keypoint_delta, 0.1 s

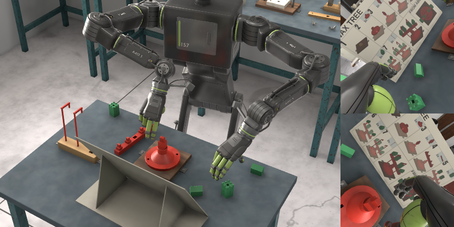R -67 1178 1428, -14 99 7, -28 3 -96, 56, tips 15 11 124, 24 82 125, 7 83 125, -10 40 66, -22 40 59. L 182 1195 1255, 1 100 1, 87 -1 50, 96, tips 15 12 123, 21 -106 124, 4 -106 125, -13 -107 122, -28 -104 102. Base. Camera 1327, 0 61 79, 100 1 0

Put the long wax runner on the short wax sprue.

R466515515488499502523502487t500500500i500500501m500500500r500500500l500500500 L499500500501500500501500500 B500500500
